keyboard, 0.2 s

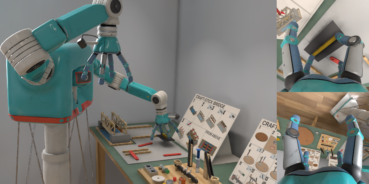R -93 153 1067, 0 100 0, 13 0 99, 126, tips 0 -73 123, 72 0 123, 0 72 123, -72 0 123. L 160 578 1852, 19 98 8, 34 1 -94, 74, tips 0 46 123, 76 0 122, 0 -42 123, -79 0 120. Base. Camera 633, 0 18 98, 100 -2 0

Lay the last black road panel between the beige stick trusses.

L> a20 r24 w7 j1 x15 index -1 0 0 ring 3 0 1
